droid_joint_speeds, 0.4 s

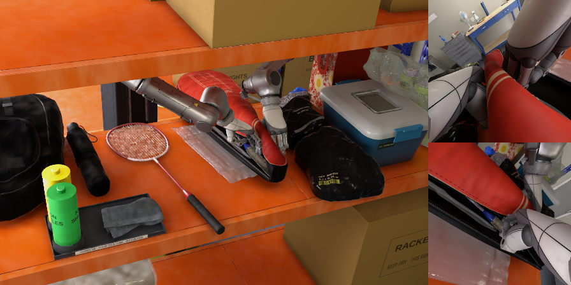R joints 91 58 -107 88 -52 30 129, 658 -138 52, 12 -9 -99, 30 95 -5, 27, tips 28 83 93, 26 128 128, 6 125 135, -13 124 128. L joints 79 36 -83 99 49 -57 71, 701 -31 44, -3 -7 -100, -93 38 0, 83, tips 10 0 134, 21 -99 135, 6 -99 135, -11 -93 132. Torso joints 689. Base. Camera 1612 -1269 1064, -57 61 -55, 70 71 5

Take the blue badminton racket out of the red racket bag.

[-0.04, 0.07, 0.01, 0.04, 0.00, 0.00, -0.06, 0.76, 0.000, 0.000, 0.000, 0.000, 0.000, 0.000, 0.000, 0.000, 0.000, 0.000, 0.000, 0.000, 0.00, 0.00, 0.00, 0.00, 0.00, 0.00, 0.00, 0.23, 0.000, 0.000, 0.000, 0.000, 0.000, 0.000, 0.000, 0.000, 0.000, 0.000, 0.000, 0.000, 0.000, 0.000, 0.000, 0.000]
